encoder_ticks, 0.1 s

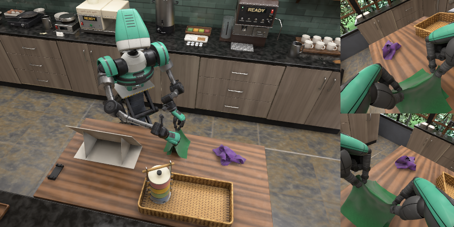R joints 69 19 -58 55 88 -67 -23, 601 -30 926, -25 18 -95, 61 79 -1, 0, tips 16 37 126, 17 51 126, 7 45 63, -10 43 56, -22 42 50. L joints 35 13 -42 106 -4 -98 82, 527 51 927, 18 -23 -96, -79 -61 0, 0, tips 15 -37 125, 17 -51 125, 6 -45 63, -10 -43 56, -22 -42 51. Torso joints 292. Base. Camera 1437 -627 2103, -61 41 -67, 55 83 1
2835,2259,1385,2671,3046,1288,1781,0,16,37,126,17,51,126,7,45,63,-10,43,56,-22,42,50,2449,2194,1575,3254,2007,928,2983,0,15,-37,125,17,-51,125,6,-45,63,-10,-43,56,-22,-42,51,292,0,0,2048

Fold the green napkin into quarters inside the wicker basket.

2873,2269,1392,2696,3052,1248,1820,0,16,53,121,18,40,122,7,45,62,-10,43,55,-21,42,50,2510,2193,1576,3274,2050,860,2977,0,17,-52,119,20,-35,119,6,-45,63,-10,-43,56,-22,-42,51,292,0,0,2048
